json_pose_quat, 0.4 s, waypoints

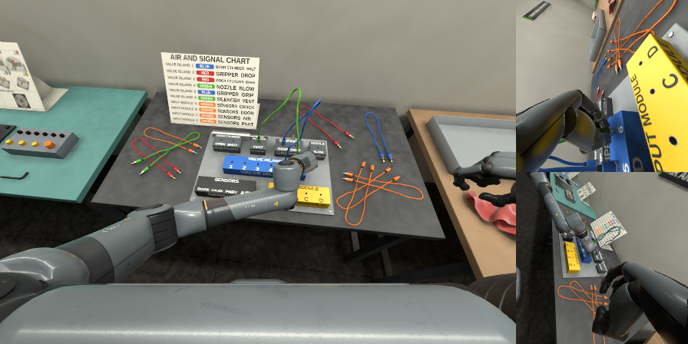R 325 -474 312, 1 -1 -100, 77 64 0, 10, tips 17 28 108, 26 65 109, 6 43 75, -13 40 66. L 555 -155 85, 59 13 -80, -37 92 -12, 6, tips 17 -34 124, 24 -56 124, 6 -58 123, -15 -79 121. Base. Head 0 57. Camera 119 0 714, 54 0 -84, 0 -100 0
{"right": {"position": [0.325, -0.474, 0.312], "rotation": [0.007, 0.424, 0.906, -0.001], "gripper": 0.010, "thumb": [0.017, 0.028, 0.108], "index": [0.026, 0.065, 0.109], "middle": [0.006, 0.043, 0.075], "ring": [-0.013, 0.040, 0.066]}, "left": {"position": [0.555, -0.155, 0.085], "rotation": [0.317, -0.198, 0.928, 0.004], "gripper": 0.006, "thumb": [0.017, -0.034, 0.124], "index": [0.024, -0.056, 0.124], "middle": [0.006, -0.058, 0.123], "ring": [-0.015, -0.079, 0.121]}, "base": [0.000, 0.000, 0.000], "head": [-0.001, 0.999]}

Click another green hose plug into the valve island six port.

{"right": {"position": [0.326, -0.474, 0.311], "rotation": [0.008, 0.423, 0.906, 0.000], "thumb": [0.017, 0.028, 0.107], "index": [0.025, 0.064, 0.109], "ring": [-0.013, 0.041, 0.066]}, "left": {"position": [0.558, -0.155, 0.078], "rotation": [0.301, -0.198, 0.933, 0.026], "gripper": 0.000, "thumb": [0.021, -0.056, 0.116], "index": [0.023, -0.046, 0.120], "middle": [0.006, -0.046, 0.117]}}
